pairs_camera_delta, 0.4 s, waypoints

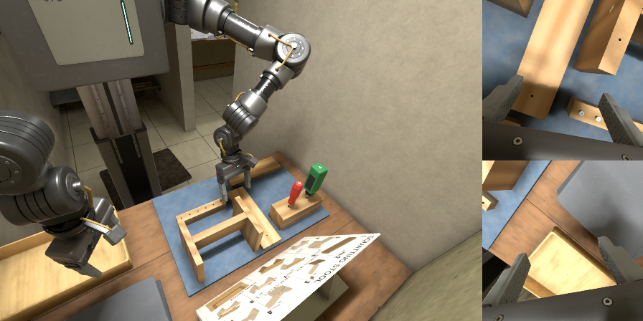R -287 188 474, -4 67 74, -8 74 -67, 85. L -16 107 788, 11 89 45, -76 36 -54, 94. Base. Camera 723, 9 -73 -68

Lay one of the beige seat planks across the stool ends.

R: position x=+0 y=+0 z=+0 | L: position x=+25 y=+14 z=+38 rotation rx=-2.8 ry=+9.3 rz=+4.0 | base forward=+0 left=+0 turn_left=+0.0
